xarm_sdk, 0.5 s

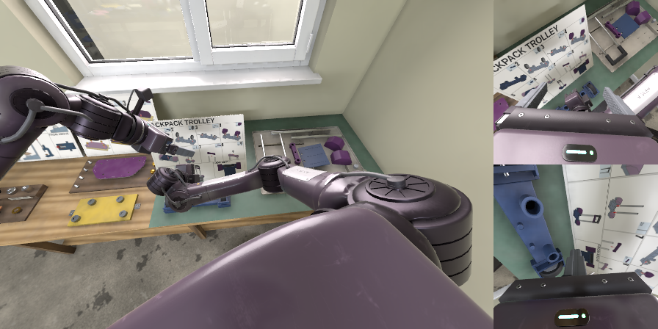R 522 -46 119, 34 -47 -81, 78 -35 52, 0. L 522 -27 340, 22 -52 -82, -92 -39 0, 110. Base. Head -30 54. Camera 120 -39 711, 50 -29 -81, -50 -87 0
right.set_servo_cartesian([521.6, -46.4, 119.3, 147.2, 14.4, 56.5])
right.set_gripper_position(0)
left.set_servo_cartesian([522.3, -26.6, 340.4, 180.0, -34.5, -67.3])
left.set_gripper_position(850)
base.move(0.0, 0.0, 0.0)
head.move(-30.1, 54.1)

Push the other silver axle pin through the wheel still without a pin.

right.set_servo_cartesian([521.4, -46.6, 119.5, 147.2, 14.4, 56.5])
right.set_gripper_position(3)
left.set_servo_cartesian([522.0, -26.4, 340.5, 180.0, -34.5, -67.3])
base.move(-8.5, -51.8, 0.2)
head.move(-30.0, 54.1)
